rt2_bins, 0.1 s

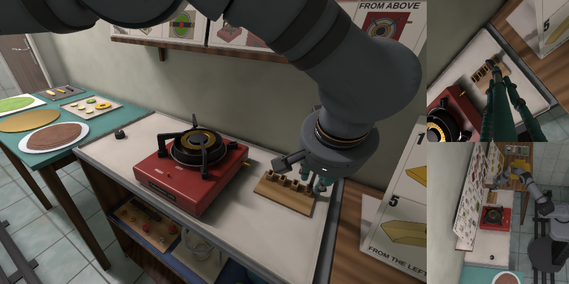R 650 -382 112, 47 1 -88, 2 -100 0, 29. Base. Camera 250 -372 434, 69 46 -56, 56 -83 0

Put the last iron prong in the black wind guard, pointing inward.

0 131 128 122 128 128 128 198 128 128 128
